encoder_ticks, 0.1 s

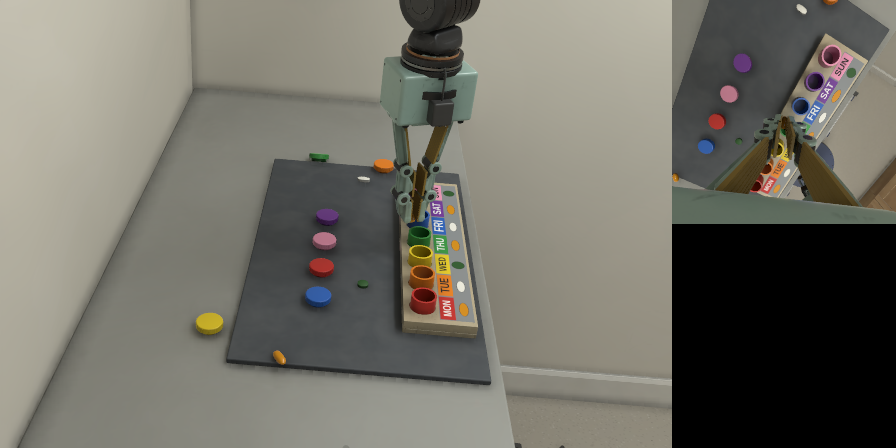R joints 9 32 124 0 24 27, 636 -101 93, 0 0 -100, -58 -81 0, 9. Torso joints 144. Base. Camera 103 904 766, 47 -70 -54, -80 -59 7
2155,2410,3458,2045,2325,2350,9,144,0,0,2048

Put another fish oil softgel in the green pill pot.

2156,2404,3472,2045,2317,2451,8,145,0,0,2048
